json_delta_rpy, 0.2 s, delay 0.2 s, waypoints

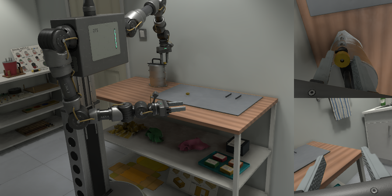R 475 137 932, 80 61 0, 61 -80 0, 64. L -7 809 999, 0 -1 -100, -50 -87 1, 33. Base. Camera 1096 -1075 1438, -54 78 -32, 84 55 -7

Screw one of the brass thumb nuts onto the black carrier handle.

{"right": {"position": {"x": 0.4, "y": 0.5, "z": -0.3}, "rotation": {"roll": 0.4, "pitch": 0.6, "yaw": 0.3}}, "left": {"position": {"x": 0.6, "y": 0.7, "z": -2.0}, "rotation": {"roll": 0.2, "pitch": 0.2, "yaw": 39.8}}, "base": {"forward": -0.7, "left": 0.0, "turn_left": 0.0}}
